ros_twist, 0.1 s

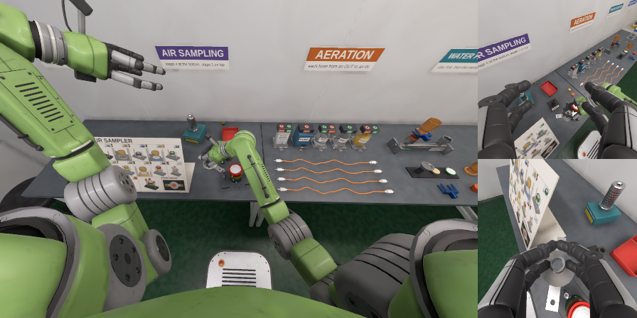R 526 160 218, 30 65 -70, 91 -42 0, 0, tips 18 -7 147, 18 6 147, -18 20 147, -18 -19 147. L 517 251 595, 62 -54 -57, -66 -75 0, 85, tips 18 50 147, 18 -50 147, -18 -50 147, -18 50 147. Base. Camera 105 4 801, 57 2 -82, 3 -100 0

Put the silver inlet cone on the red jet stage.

right_twist: {linear: {x: -0.030, y: -0.130, z: 0.056}, angular: {x: 0.00, y: 0.01, z: 1.11}}
right_gripper: {position: 0.000}
right_thumb: {thumb_x: 0.000, thumb_y: -0.011, thumb_z: -0.005}
right_index: {index_x: 0.000, index_y: 0.000, index_z: 0.000}
right_middle: {middle_x: 0.000, middle_y: 0.000, middle_z: 0.000}
right_ring: {ring_x: 0.000, ring_y: 0.000, ring_z: 0.000}
left_twist: {linear: {x: 0.000, y: 0.000, z: 0.000}, angular: {x: 0.00, y: 0.00, z: 0.00}}
left_gripper: {position: 0.085}
left_thumb: {thumb_x: 0.000, thumb_y: 0.000, thumb_z: 0.000}
left_index: {index_x: 0.000, index_y: 0.000, index_z: 0.000}
left_middle: {middle_x: 0.000, middle_y: 0.000, middle_z: 0.000}
left_ring: {ring_x: 0.000, ring_y: 0.000, ring_z: 0.000}
cmd_vel: {linear: {x: 0.000, y: 0.000}, angular: {z: 0.00}}
